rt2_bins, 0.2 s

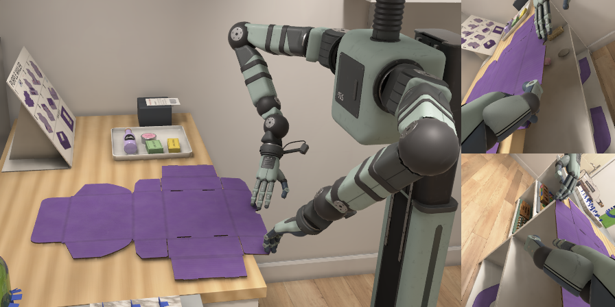R 268 -119 787, 0 2 -100, 47 88 2, 46, tips 55 66 70, 22 121 81, 4 128 86, -15 121 82. L 307 183 807, 1 -3 -100, -56 83 -3, 0, tips 45 -74 61, 18 -86 105, 6 -78 107, -10 -85 102. Base. Camera 701 1270 1530, -21 -90 -39, -98 21 3

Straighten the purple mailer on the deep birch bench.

0 128 128 128 128 128 128 111 129 128 128 128 128 128 128 128 128 128 128 128 128 128 128 128 128 128 253 128 128 128 128 128 128 128 128 128 127 129 128 128 128 128
